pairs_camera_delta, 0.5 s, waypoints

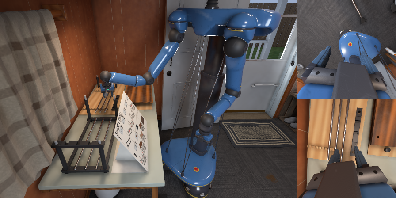R -315 -28 1312, -11 56 82, 96 -16 24, 47. L 353 319 1112, 1 86 50, -68 -36 63, 94. Base. Camera 1549, -1 -86 -50

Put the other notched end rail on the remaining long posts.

R: position x=+33 y=+10 z=+119 rotation rx=+1.5 ry=+14.5 rz=+9.7 | L: position x=+0 y=+0 z=+0 | base forward=+0 left=+0 turn_left=+0.0
